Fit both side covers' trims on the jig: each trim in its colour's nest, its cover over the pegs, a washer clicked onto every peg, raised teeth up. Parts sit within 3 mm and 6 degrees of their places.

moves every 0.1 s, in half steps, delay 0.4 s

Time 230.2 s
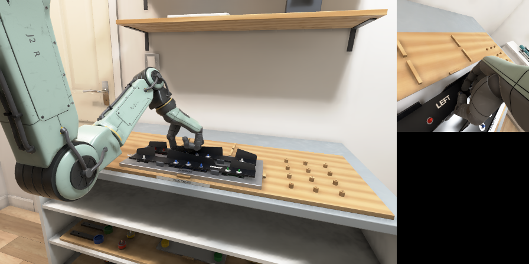C515 R488569427495600503598504518001t522541629i524570631m508553590r487548580e439544339

R500518500t500499500i500500501m499500500r499500500
R499524498t500503500i500498500m499500500r500500499
R497530499t501506499i501496499m500500497r500500497
R497538499t501508498i501494498
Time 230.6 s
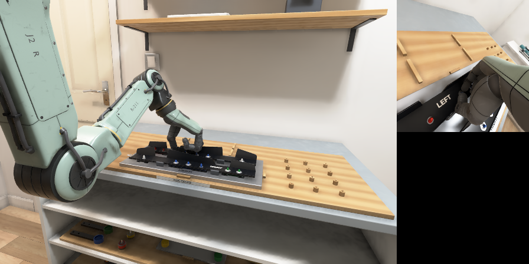C515 R489571427496600504598504518000t522542628i525568629m508553588r487549579e439544339

R499538498m501500496r500500496
R499540498m500500496r500500497
Ri500496501m500500496r500500497
Rm500500496r500501497
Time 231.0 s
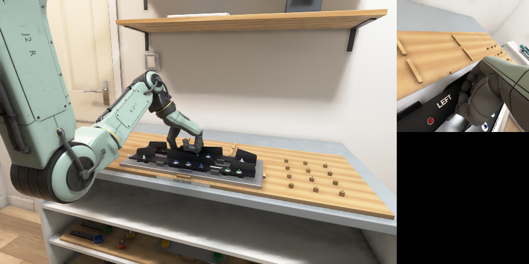C515 R489572427496600505598503518000t522544626i525567627m508553586r487549576e439544338

hold
Rm500500496r500501497
R499536498t501504501i500497501m500500498
R499526498t500501500i500499500m500500501r500499500
